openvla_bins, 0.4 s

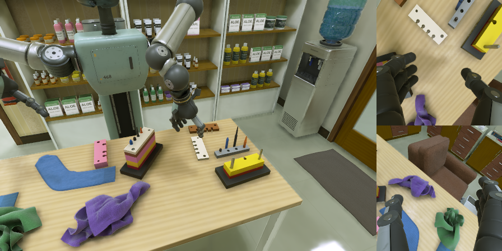R -481 -27 574, 60 77 -21, -50 16 -85, 126, tips 0 -75 145, 23 74 147, 0 74 147, -23 74 147. L 8 13 788, 18 67 72, 76 37 -53, 78, tips 0 49 145, 23 -48 146, 0 -47 147, -23 -46 147. Base. Camera 1481, 1 -81 -58

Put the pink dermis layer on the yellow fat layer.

128 128 128 128 128 128 255 128 128 128 128 128 128 128 128 128 128 128 128 53 118 137 115 88 102 160 128 128 128 128 128 128 128 128 128 128 128 128 128 128 128
